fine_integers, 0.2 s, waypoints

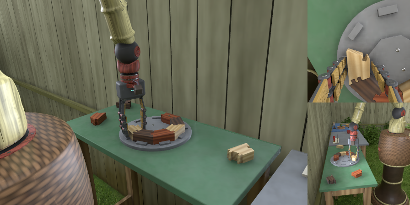R 500 143 45, 0 0 -100, 94 -33 0, 58. Base. Camera -9 -478 416, 67 67 -33, 70 -72 -5
49979,14291,4481,25625,18102,-18,5791,0,0,0

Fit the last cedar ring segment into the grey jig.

49986,14518,6497,25662,18122,-100,6790,79,46,0
